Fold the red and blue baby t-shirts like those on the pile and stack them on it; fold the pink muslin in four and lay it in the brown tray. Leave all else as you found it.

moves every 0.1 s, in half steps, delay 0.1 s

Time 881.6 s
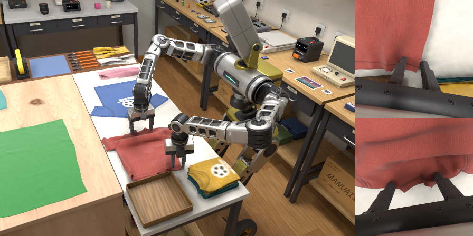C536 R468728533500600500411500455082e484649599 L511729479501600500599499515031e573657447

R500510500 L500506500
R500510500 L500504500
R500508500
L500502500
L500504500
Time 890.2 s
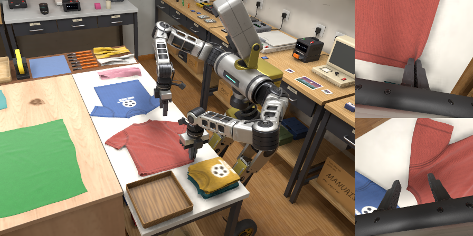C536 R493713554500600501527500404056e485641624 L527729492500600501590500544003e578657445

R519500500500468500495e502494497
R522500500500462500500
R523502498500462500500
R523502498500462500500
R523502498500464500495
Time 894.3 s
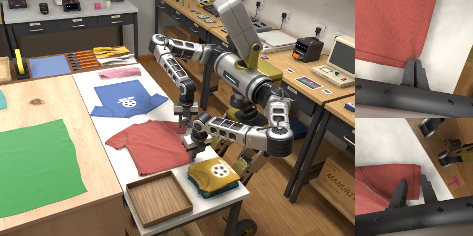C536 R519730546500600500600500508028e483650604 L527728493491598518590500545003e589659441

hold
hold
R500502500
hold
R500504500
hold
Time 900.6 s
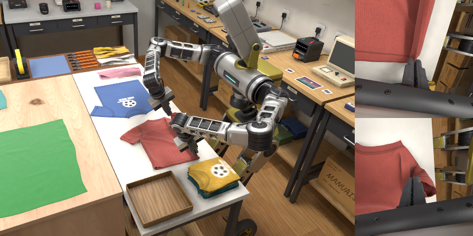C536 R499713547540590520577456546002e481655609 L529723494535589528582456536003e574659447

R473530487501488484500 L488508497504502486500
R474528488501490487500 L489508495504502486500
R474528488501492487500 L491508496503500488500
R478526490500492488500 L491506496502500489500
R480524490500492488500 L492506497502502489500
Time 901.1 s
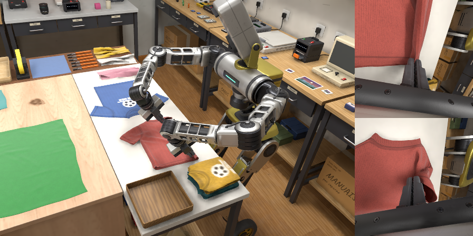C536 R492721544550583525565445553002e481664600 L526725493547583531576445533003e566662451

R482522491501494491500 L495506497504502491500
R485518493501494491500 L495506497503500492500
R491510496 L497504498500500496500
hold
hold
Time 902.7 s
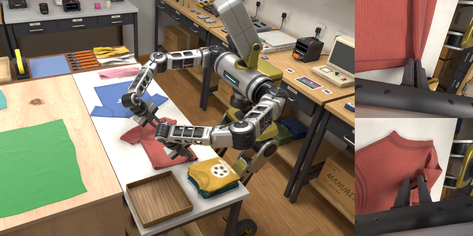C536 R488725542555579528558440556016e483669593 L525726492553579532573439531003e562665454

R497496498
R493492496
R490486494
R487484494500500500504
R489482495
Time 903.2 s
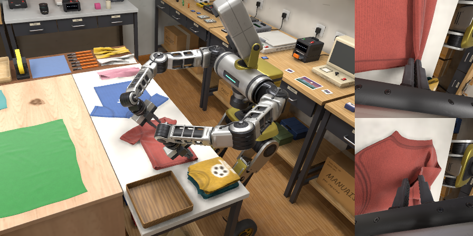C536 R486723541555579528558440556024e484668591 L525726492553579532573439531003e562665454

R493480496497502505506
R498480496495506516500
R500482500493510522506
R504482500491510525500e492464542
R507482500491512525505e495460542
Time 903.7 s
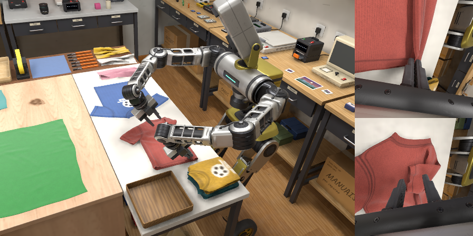C536 R485718541544587520569453555036e482661598 L525726492553579532573439531003e562665454

R509482501493512526500e497466538
R511482502493510526506
R516482501491510525500
R518482502492510523505
R518482502493510522500
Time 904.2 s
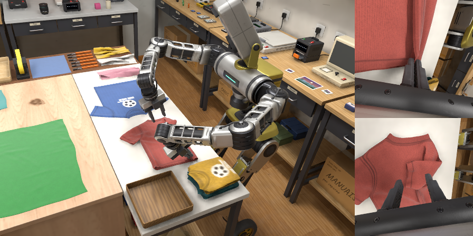C536 R489713541523597510583475550052e482653607 L525726492553579532573439531003e562665454

R519482503493510522504
R521484504493510522500
R518488505495508516500
hold
R502498501499500502500
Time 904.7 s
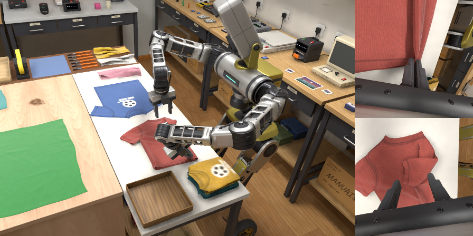C536 R493709542508600504589491544056e483648611 L525726492553579532573439531003e562665454

R500500500
hold
R495504497503500495496
R483510496506500487500
R476518497511500479494
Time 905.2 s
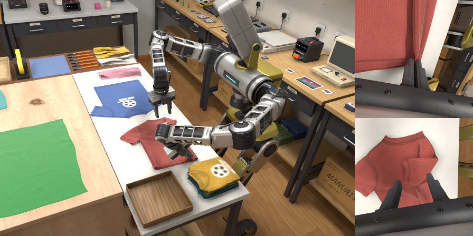C536 R493710541510599505589489544052e483648611 L525726492553579532573439531003e562665454

R474526495515500474500
R477532495515498469492
R484534499516498468500
R492536502514500471500
R502538504509500482500
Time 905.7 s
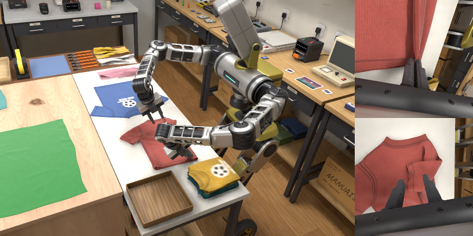C536 R487719541539590519581457541038e482659600 L525726492553579532573439531003e562665454

R510538506504500493500
R513534509501500498500
R512524508501500498500
R505512503
hold
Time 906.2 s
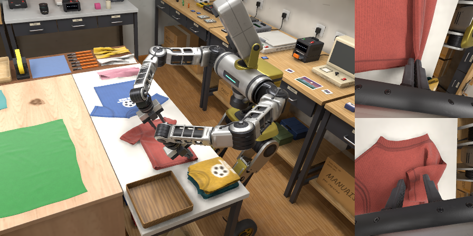C536 R489726542542588521579453540038e482664600 L525726492553579532573439531003e562665454

hold
R502500501500500500492
R503500502500500500483
R503498502
R503498502500500500491
R503500502
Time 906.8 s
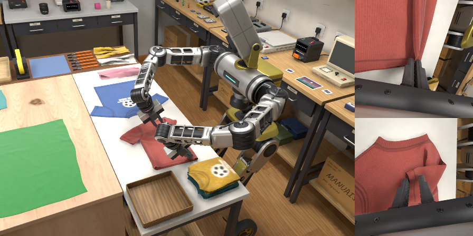C536 R490726543542588521579453540021e482664600 L525726492553579532573439531003e562665454

R503500502500500500488
hold
R502500501
hold
hold
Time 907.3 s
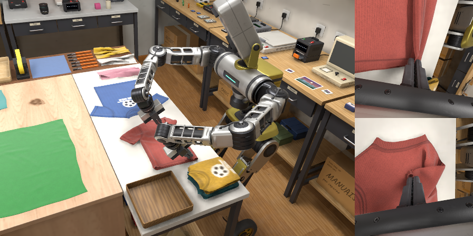C536 R491726543542588521579453540001e481664601 L525726492553579532573439531003e562665454

hold
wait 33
R506490502497500505500e499484509
R512478503495500511500e499474521
R517470506493502515500e499468528
R517468506492502516500
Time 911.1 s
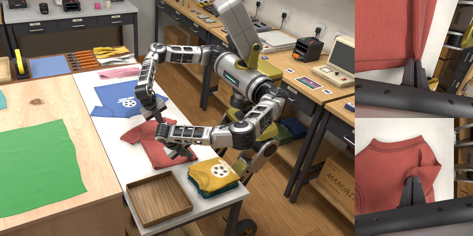C536 R493722544536592518582460541001e481659604 L525726492553579532573439531003e562665454

R516470508493500515500
R516474505492500512500
R508486503
R502494501499500502500
hold
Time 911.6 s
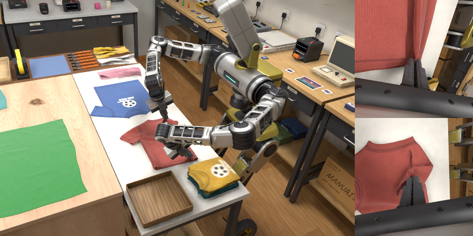C536 R496717545528595513585469542001e481654609 L525726492553579532573439531003e562665454

hold
hold
hold
hold
hold
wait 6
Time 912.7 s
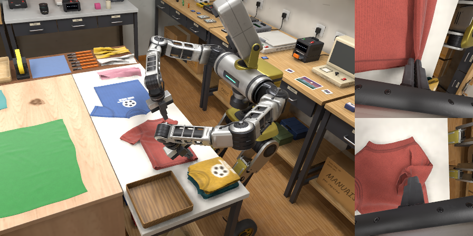C536 R496717545528595514585469542000e481654609 L525726492553579532573439531003e562665454

hold
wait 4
R514490504498500503500 L504496500496500507500
R517488506498500506500 L506494502
hold
hold
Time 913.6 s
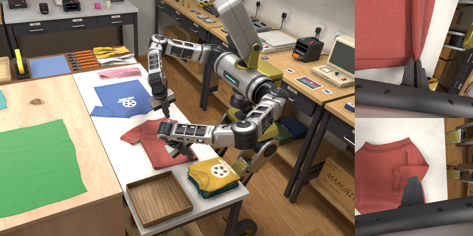C536 R498715546525596513586472543000e482653610 L525726493550581530574442533003e564663452

hold
hold
R501500503496494500500
R498500503490488501510
R498500503487486501506
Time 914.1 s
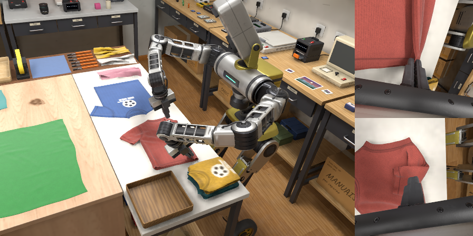C536 R498715546524596511584473547010e482653612 L525726493550581531574442533003e564663452

R498500503486484500500
R497500505484482499505
R494500506483482501507
R496500507483480501500
R497500505481478500500
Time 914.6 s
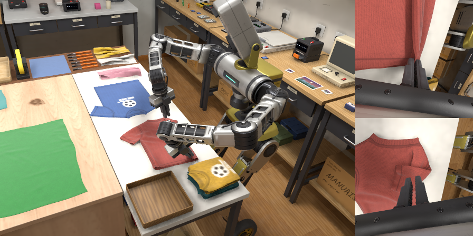C536 R497715547523597501576481562008e481655618 L525726493550581530574442533003e564663452

R496502507481478500500
R495502508481476500505
R496500507478476500500
R496502507477476499500
R495502508477474499500
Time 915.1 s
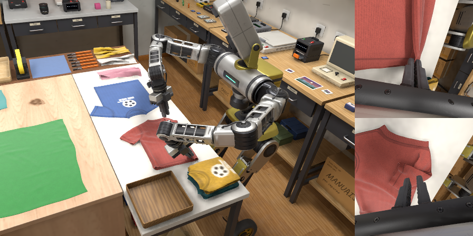C536 R496715549524596488560495580013e482658627 L525726493550581531574442533003e564663452

R496502507477474502505
R496502507477474502500
R496502507477472499500
R495502508476472501500
R493502507476474504504
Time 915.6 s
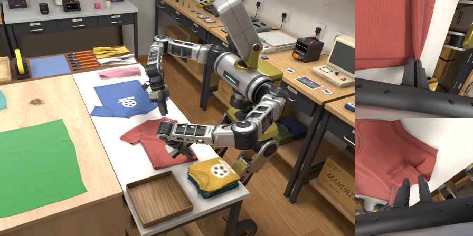C536 R494716552529592472536517592018e485664639 L525726493550581531574442533003e564663452

R495502508476476508500
R495504508475478510500
R495506508474478512500
R495506508474478512503
R496506507475480513500
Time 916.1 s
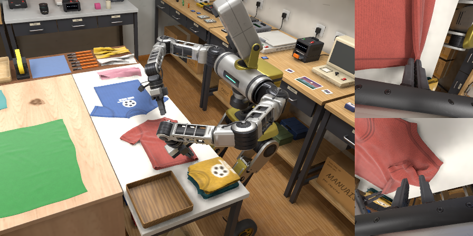C536 R493717554528586457513541590025e490668648 L525726493550581531574442533003e564663452

R494506506476480511500
R496508507476480511500e518508528
R495510508476480511500e517504525
R496508507477482509500
R494508506479482510503
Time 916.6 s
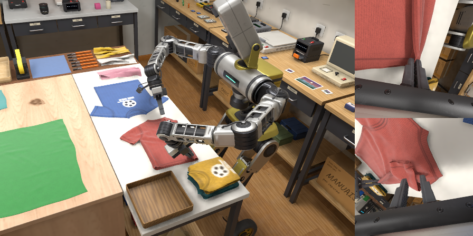C536 R492719555529579445493559581025e494670655 L525726493550581530574442533003e564663452

R496508507480482509500
R497508505483484508500
R497508505483486508500
R497506505483486508500
R497506505486488507500
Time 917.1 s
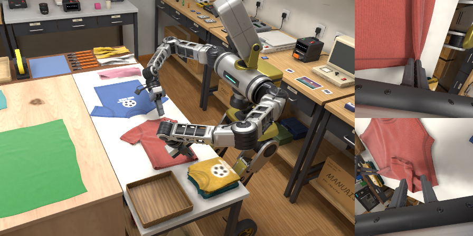C536 R491721557532570436475572565028e498673660 L525726493550581530574442533003e564664452

R496506502488490507503
hold
hold
hold
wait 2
R504504493498500499500
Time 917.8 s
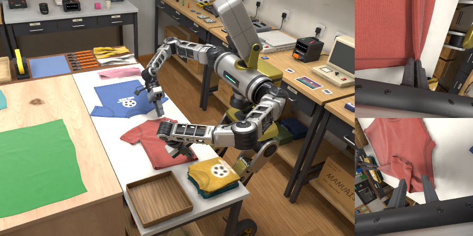C536 R490722557533567434470574560031e498674660 L525726493550581530574442533003e564664452

R509510487
R512514481
R514512478500498500500
R515508474
R516506472
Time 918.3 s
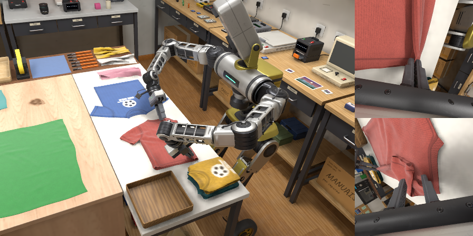C536 R493725552534567433470575560031e496676657 L525726493550581530574442533003e564664452

R515504474
R513502473
R511500476
R509498482
R505498489
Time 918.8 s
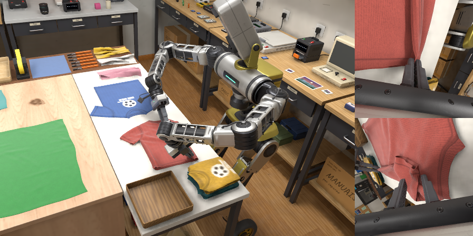C536 R496725546534567434470574560031e493677652 L525726493550581530574442533003e564664452

R502500497
hold
hold
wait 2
R500502496509500504500
R502504494518500509500
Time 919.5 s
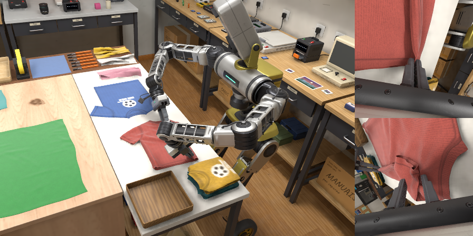C536 R497725545533567434470574560031e492677651 L525726493550581530574442533003e564664452

R503504492523500512500
R502504494523502512500e479474465
R500504496523502512500
R499502497523500512500
R500502500524500511500
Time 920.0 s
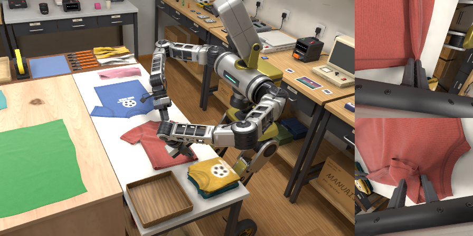C536 R497726543525583450463556574031e488672644 L525726493550581530574442533003e564663452

R500504500522500510494
R499504502513500506500
R498502503503500502495
R498502506
R500504504500500500496
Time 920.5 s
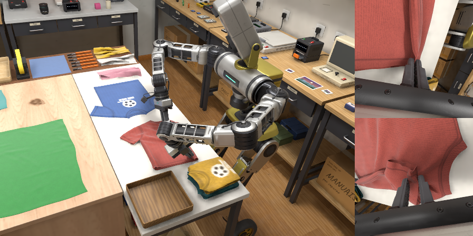C536 R497727544520590460460544580020e485669637 L525726493550581530574442533003e564663452

R498504503
R497502505500500500497
R497502505
R500502504500500500494
R498502503500500500494
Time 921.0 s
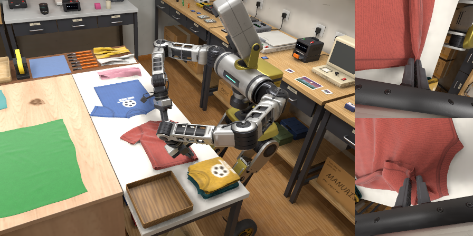C536 R496728545520590460460544580004e485670639 L525726493550581530574442533003e564663452

R497504505500500500495
hold
hold
R500500500
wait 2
R503488502503500502500 L503498502498500503500
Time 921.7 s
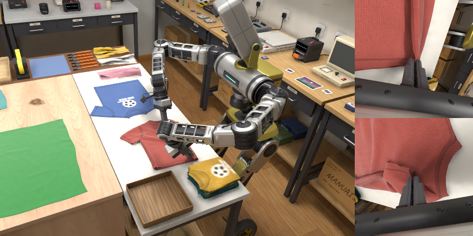C536 R496728546520590460460544580002e486670639 L525726493550581530574442533003e564663452

R508474505508500505500 L505496503496500507500
R513466506511500509500 L508494503495500508500
R515464507511502509500 L508494503495498508500
R518462509513502509500 L509492504495498511500
R521460511515500510500 L508492505495498511500
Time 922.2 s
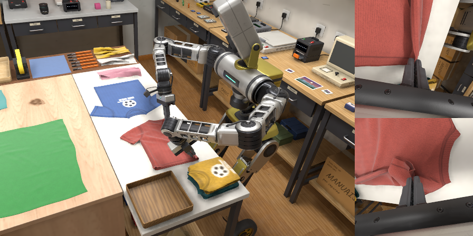C536 R499721548513594468459535584002e485665637 L527724493544585527578448536003e567661451

R527462513515500510500 L511494505494500510500
R532464516515500507500 L511494505492500512500
R539464518515500507500e498462477 L511494505494498513500
R545464519515500507500e499458476 L511496505495498511500
R548470521515500507500 L511496505495500511500
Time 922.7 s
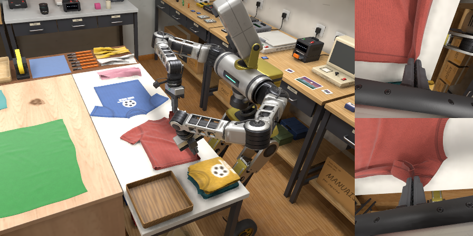C536 R507710552505598481456520588002e484657632 L530723495534591523583459539003e572658448

R548476521515500507500 L512496508494500513500
R544484521515500507500 L512498508494500513500
R540494519514500504500 L513500506492500512500
R537508517512500503500 L513502506491498513500
R534520514512500500500 L515504507491498513500
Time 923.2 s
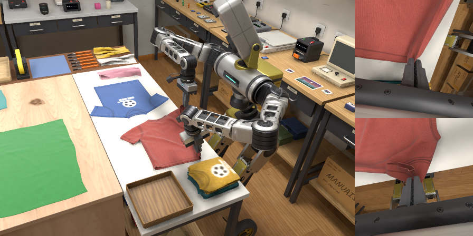C536 R520707557499600494456505590002e483648622 L534722497522596516587474542003e579656445

R530528512512500500500 L516508505492500512500
R527534510509498501500 L514508504492500512500
R522536507509498501500 L511508505494500510500
R517532506507500500500 L508506505495500508500
R509518504e500502486 L505504503
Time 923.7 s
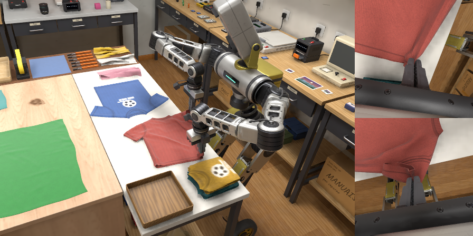C536 R527714560499600503455497589002e482650615 L537724498512599510589485543003e582656444

R503506502e502494497
Re503494499
hold
hold
R489488495497500501500 L498498499501500498500e500492500
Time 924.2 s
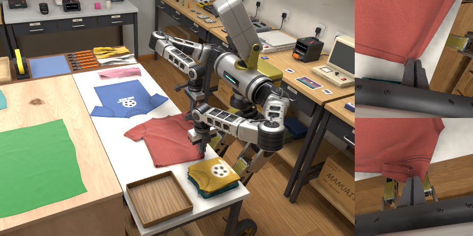C536 R527716560499600503455497589002e482650613 L537724498511599509589486543003e582656444

R477478492494500498500 L498496499503500495500
R466474490493500496500 L496494500505500492500
R463476488492500495500 L496494500505500492500
R459478486491500496500 L495494497506500490500
R456484484488500497500 L494496498506500490500
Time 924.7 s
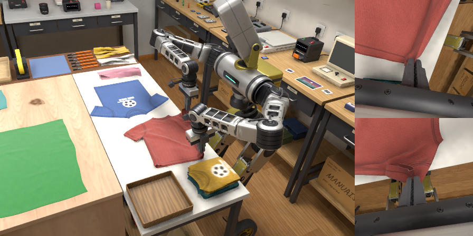C536 R520710558502600497455504589002e483650621 L536723498517598513588479543003e581655444

R453492481487500494500 L492498497508500488500
R450502482485500493500 L491500496510500485500
R448514481484502492500 L489502495509500482500
R446522480484502492500 L491502496509502482500
R448528481483500494500 L491504496509502482500
